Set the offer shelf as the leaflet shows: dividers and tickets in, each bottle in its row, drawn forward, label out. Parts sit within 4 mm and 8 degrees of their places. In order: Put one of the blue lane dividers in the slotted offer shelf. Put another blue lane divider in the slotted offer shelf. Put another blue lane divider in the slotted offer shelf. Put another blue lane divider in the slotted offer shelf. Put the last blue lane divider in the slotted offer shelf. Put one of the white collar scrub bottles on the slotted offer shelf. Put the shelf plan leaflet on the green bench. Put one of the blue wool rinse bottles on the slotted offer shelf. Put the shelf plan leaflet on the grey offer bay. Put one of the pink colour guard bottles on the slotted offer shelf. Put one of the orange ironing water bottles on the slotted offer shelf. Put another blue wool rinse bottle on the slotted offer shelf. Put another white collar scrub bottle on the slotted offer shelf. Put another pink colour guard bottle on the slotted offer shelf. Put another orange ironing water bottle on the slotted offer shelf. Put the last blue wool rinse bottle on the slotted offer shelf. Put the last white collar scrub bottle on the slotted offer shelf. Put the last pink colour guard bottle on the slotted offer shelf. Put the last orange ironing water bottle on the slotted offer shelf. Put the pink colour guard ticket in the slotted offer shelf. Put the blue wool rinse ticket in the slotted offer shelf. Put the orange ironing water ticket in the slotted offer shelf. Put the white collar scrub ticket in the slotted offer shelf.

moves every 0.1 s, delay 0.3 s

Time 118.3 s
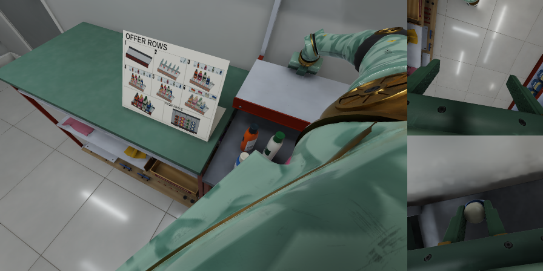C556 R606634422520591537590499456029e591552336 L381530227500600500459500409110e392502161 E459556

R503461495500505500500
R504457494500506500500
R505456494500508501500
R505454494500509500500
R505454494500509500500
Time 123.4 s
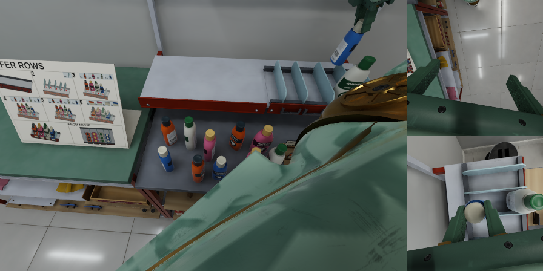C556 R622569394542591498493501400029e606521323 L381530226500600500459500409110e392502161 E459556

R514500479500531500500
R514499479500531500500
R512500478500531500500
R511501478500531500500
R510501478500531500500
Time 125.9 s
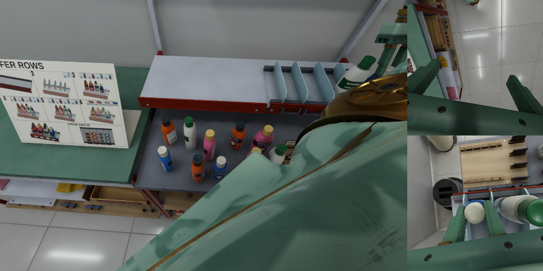C556 R636589365503591458400500494029e608527321 L381529226500600500459500409110e392502161 E459556

hold
hold
R500499500
hold
hold
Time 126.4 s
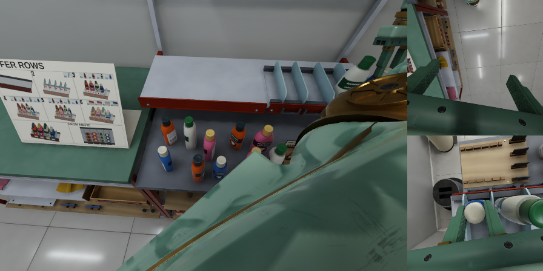C556 R636589365503591458400500494029e607527322 L381529226500600500459500409110e392502161 E459556

hold
R500500499500500500513
hold
hold
hold
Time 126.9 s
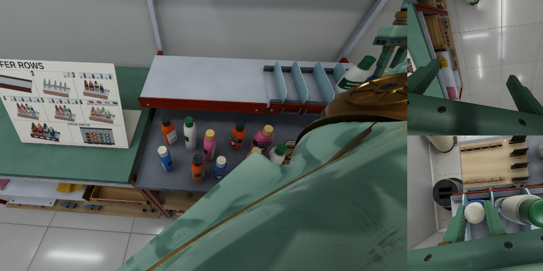C556 R636589365503591458400500494042e607527322 L381529226500600500459500409110e392502161 E459556

R500488500
R499477499
R496471499500498502500
R490470500501495504500
R478473502502489510500
R465477503502483515490
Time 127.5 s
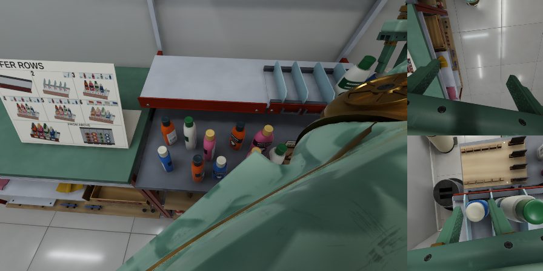C556 R636584365503591458400500494042e608525321 L381529226500600500459500409110e392502161 E459556

R455485504503479518500
R449492505505477520500
R446497505506475521500
R445500505507475521500e505510497
R445502505507476520500
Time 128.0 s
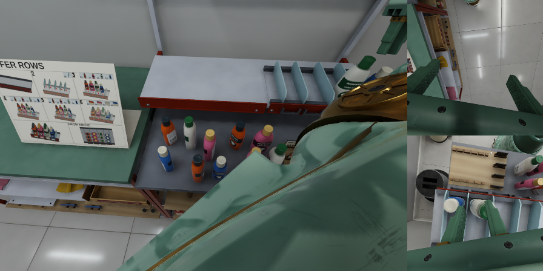C556 R619571367492592462409478466032e609517316 L381529226500600500459500409110e392502161 E459556

R444503506508476520500
R444503506510476520500
R445504506511476519500
R444503506512476519500
R444503506513476519500
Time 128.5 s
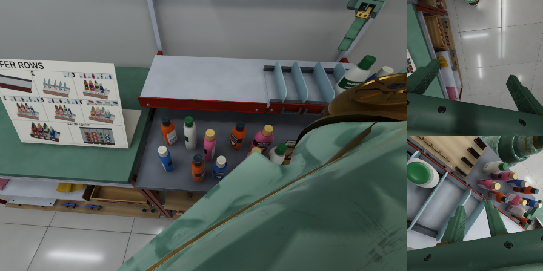C556 R589571370475591467447459426032e611522316 L382529226500600500459500409110e392502161 E459556

R444503506514476518500
R444504506514477518500
R444503506515477518500
R446503506516478517500
R452502505516481515500
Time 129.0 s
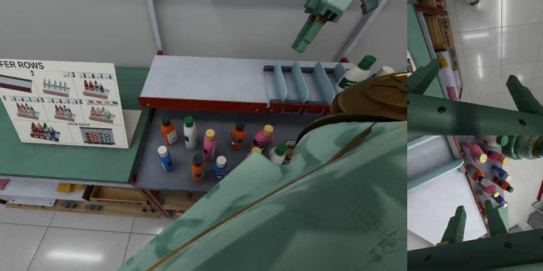C556 R559573373459587473499470405032e608529321 L382529226500600500459500409110e392502161 E459556

R458502504514484513500
R469501503510488509500
R479501503507492506500
R489500502
R496500500501499502500
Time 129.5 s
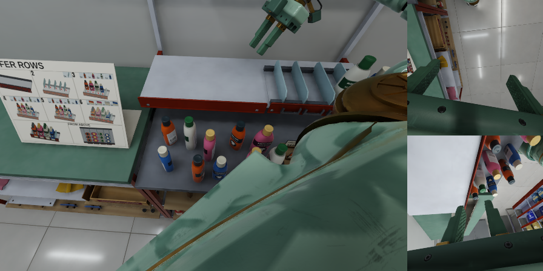C556 R534574376446581478539501408032e603533328 L382529226500600500459500409110e392502161 E459556

hold
hold
hold
B504504506
B511510515
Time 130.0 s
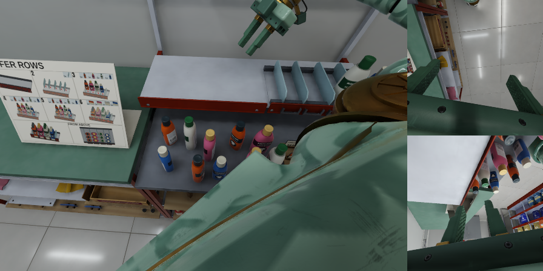C556 R530575376444580478544507410032e602533329 L382529226500600500459500409110e392502161 E459556

B517517523
B522522529
B524523532
B523522532
B519519526
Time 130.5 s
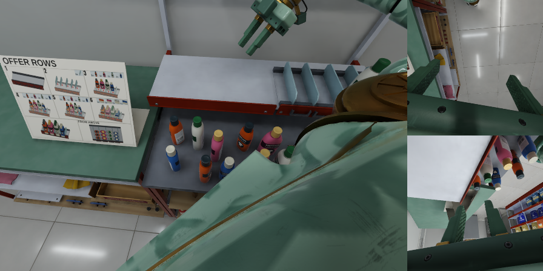C556 R530575377443580479544507410032e599533330 L381529226500600500460500409110e391502159 E459556

B514513518
B507506509
R503500500
hold
hold
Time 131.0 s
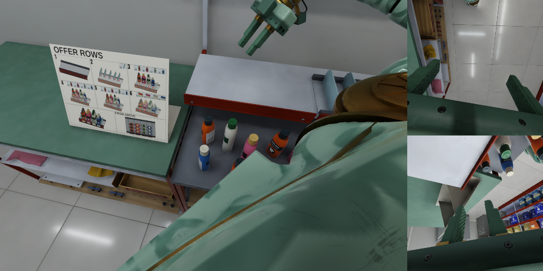C556 R530575377444580479544506410032e603533329 L382529226500600500459500409110e393502161 E459556

hold
hold
hold
hold
R491500501503496503500
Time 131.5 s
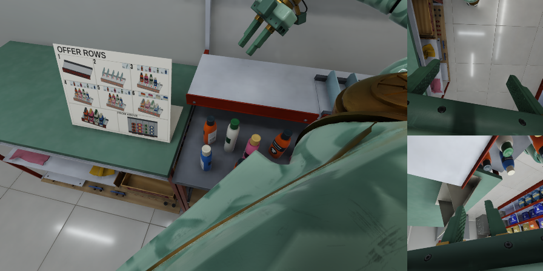C556 R530575377444580479544507410032e603533329 L382529226500600500459500409110e393502161 E459556

R480501503507492505500
R469502505512488508500
R460502506516484511500
R453502507519481512500
R449502508522480513500
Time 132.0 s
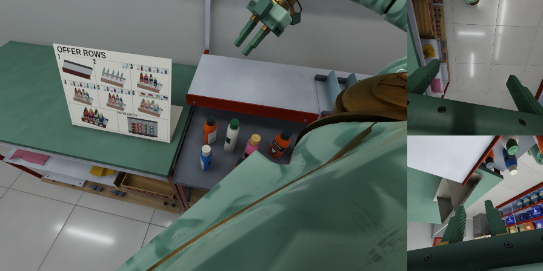C556 R526575377442579479549513414032e601534330 L382529226500600500459500409110e392502161 E459556

R448502508523481514500
R448502508523481513500
R448502508524482513500
R448502509525483513500
R448502508526483512500
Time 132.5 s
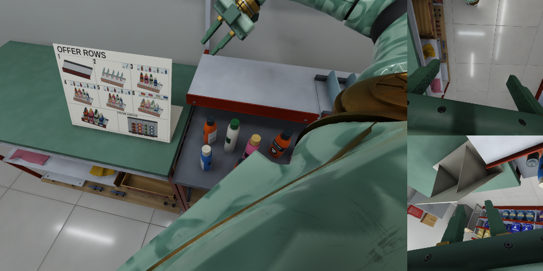C556 R500576381432571484567552447032e590540339 L382529226500600500459500409110e392502161 E459556

R447502508527484512500
R448502508527485512500
R449503509527485511500
R448502509528486511500
R448501509529487511500
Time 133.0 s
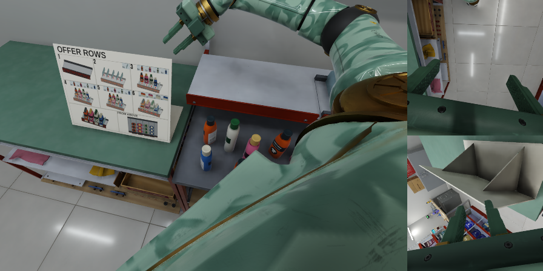C556 R468578386420559490559580507032e568550348 L382529226500600500459500409110e392502161 E459556

R448502508529488510500
R449502508529489510500
R454501508527490509500
R461502507523492507500
R471501506518495506500
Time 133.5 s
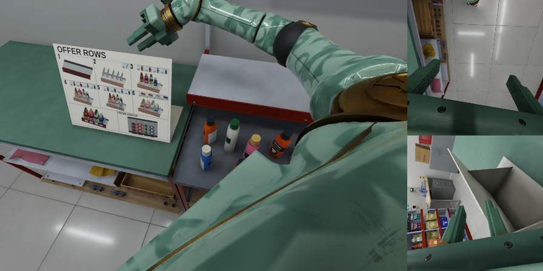C556 R443579390413548495537573557032e550556350 L382529226500600500459500409110e392502161 E459556

R481500504512497504500
R491500502
R497499501502500501500
hold
R501500500
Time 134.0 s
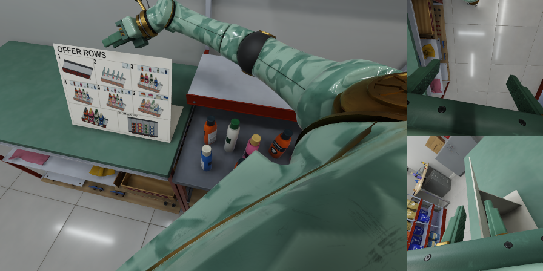C556 R424580393408539498519550585032e531560348 L382529226500600500459500409110e392502161 E459556

R501501499500500499500
R500506497499498496500
R500512494498496493500
R499517492497494491500
R498518491497494490500
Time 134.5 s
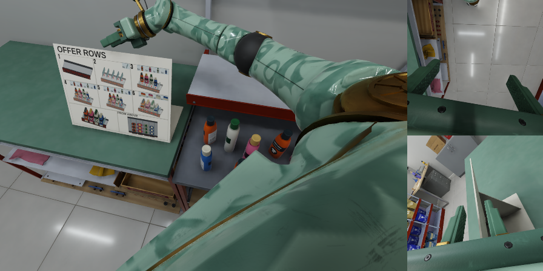C556 R423580393408539498519548585032e529559347 L382529226500600500459500409110e392502161 E459556

R499515493498495491500
R500512494498496493500
R500508496499497496500
hold
hold
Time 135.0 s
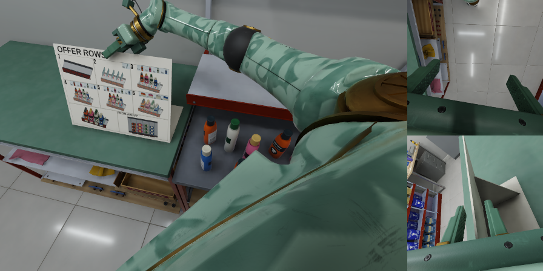C556 R422588390415552488518549585032e522556347 L382529226500600500459500409110e392502161 E459556

hold
R499502500500501501468
hold
R499502500
hold
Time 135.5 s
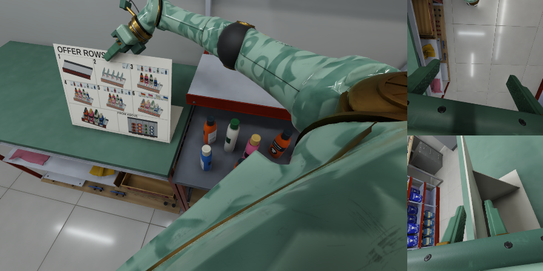C556 R422589389418556486519550585032e519554346 L381529226500600500459500409110e392502161 E459556

R500500500
R501493499500499501500
R501485499
R501479499
R502474500
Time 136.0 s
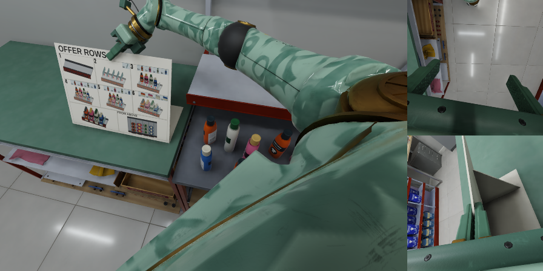C556 R423589389419556486520549585003e520554346 L382529226500600500459500409110e392502161 E459556

R502469501
R502464503
R504459505
R507457506499500501500
R510456507498501501500
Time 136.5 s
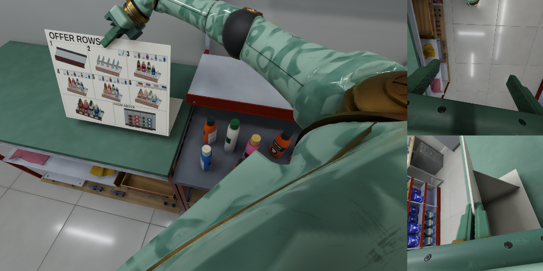C556 R423574389419556485519549585003e522547348 L382529226500600500459500409110e392502161 E459556

R513460507498502501500
R516466507498502501500
R519474505498501501500
R522480504498501501500
R527486503498501500500
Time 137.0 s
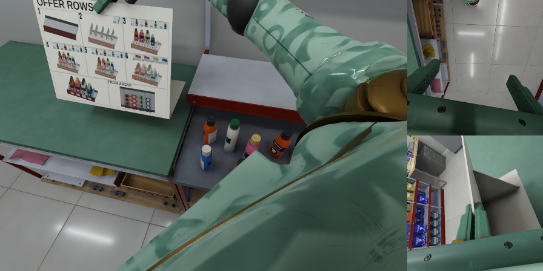C556 R429553393419556486520551583003e524535350 L382529226500600500459500409110e392502161 E459556

R534490503498501500500
R540494503
R544498502
R547500501499500500500
R548501502
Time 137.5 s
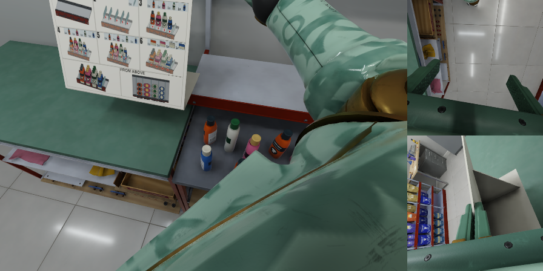C556 R443546396418556486522553582003e535534352 L382529226500600500459500409110e392502161 E459556

R547501502
R547500502
R547499502500500501500
R548499502
R548499503500499501500
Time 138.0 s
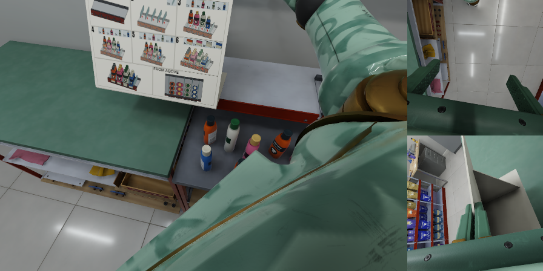C556 R471547397419556486523553581003e561536351 L382529226500600500459500409110e392502161 E459556

R546499503501499500500
R547500503
R548500503501500501500
R547500503501499501500
R547501503
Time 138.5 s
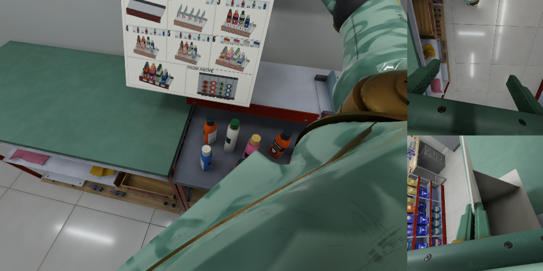C556 R497547398419557486522552583003e578536346 L382529226500600500459500409110e392502161 E459556

R547501502500499501500
R547501503501500501500
R546500503501500501500
R545500503
R541501503501500501500
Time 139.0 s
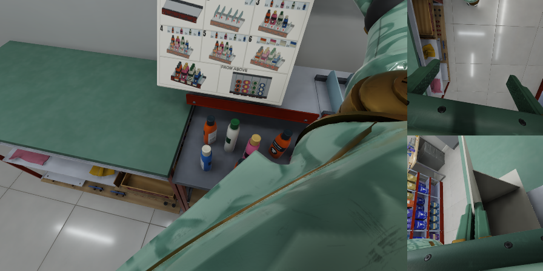C556 R520548400418556485520551584003e586535341 L382529226500600500459500409110e392502161 E459556

R535503502
R529505502
R522507502500500500500
R513509501
R507510500
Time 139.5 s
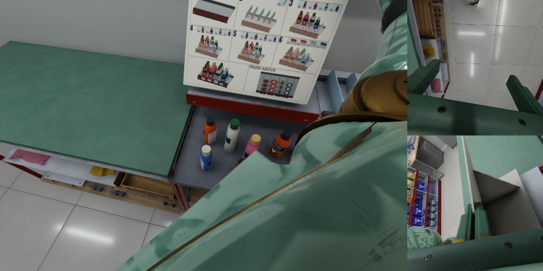C556 R544549401418556486519549585003e592534338 L381529226500600500459500409110e392502161 E459556

R503507499
R501503499
R500500499
hold
hold
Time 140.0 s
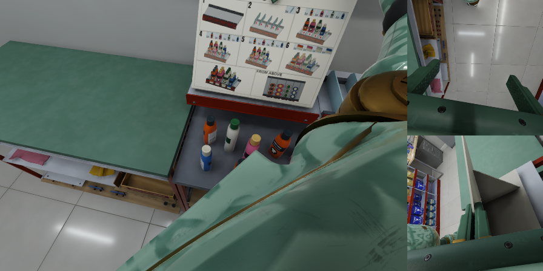C556 R548553402418556486519549585003e592535337 L382529226500600500459500409110e392502161 E459556

hold
hold
R499499499
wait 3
R500500499
R500502499
R500504499
R501505499
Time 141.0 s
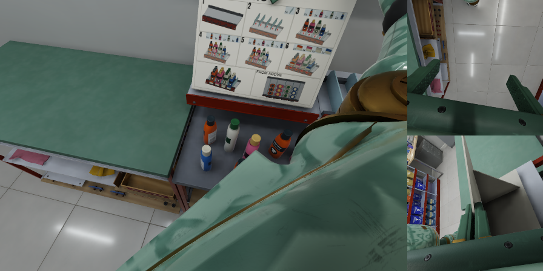C556 R547554402418556486519549585003e592535337 L382529226500600500459500409110e392502161 E459556

R501505499
R501504499
R500504499
R500504499
R500504500
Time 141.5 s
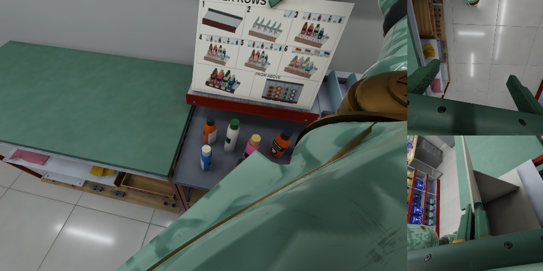C556 R547557402418556486519549585003e593535337 L382529226500600500459500409110e392502161 E459556

R500499500500500500500
R500499500500500501500
hold
hold
hold
